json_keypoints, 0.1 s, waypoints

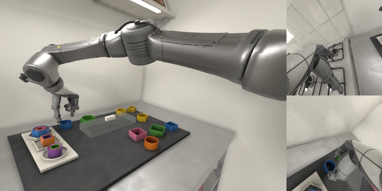R 761 -464 63, 1 0 -100, 0 -100 0, 36, tips 13 15 134, 16 87 135, 7 47 80, -11 44 71. L 674 0 254, 0 0 -100, -100 0 0, 104, tips 9 10 133, 25 -112 135, 7 -113 135, -11 -113 131. Base. Camera 291 8 320, 27 -93 -23, -95 -30 9
{"right": {"points": [760.5, -464.0, 183.1, 761.2, -436.4, 63.0, 761.4, -492.1, 63.1], "thumb": [12.7, 14.8, 134.0], "index": [16.4, 86.8, 135.3], "middle": [7.0, 46.6, 80.1], "ring": [-10.6, 43.5, 71.1]}, "left": {"points": [674.5, 0.0, 374.2, 612.4, 0.2, 254.4, 736.1, 0.2, 254.1], "thumb": [8.8, 9.9, 133.1], "index": [24.9, -112.5, 134.8], "middle": [6.5, -112.5, 135.3], "ring": [-11.4, -113.2, 131.3]}, "base": [0.0, 0.0, 0.000]}

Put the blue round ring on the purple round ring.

{"right": {"points": [756.0, -465.8, 173.1, 756.2, -437.7, 53.1, 756.8, -493.8, 53.0], "thumb": [12.6, 15.1, 133.9], "index": [16.4, 87.0, 135.3], "middle": [7.0, 46.6, 80.2], "ring": [-10.6, 43.4, 70.5]}, "left": {"points": [673.7, 0.3, 374.0, 611.7, 0.4, 254.1, 735.4, 0.4, 253.9]}, "base": [0.9, 0.1, 0.001]}
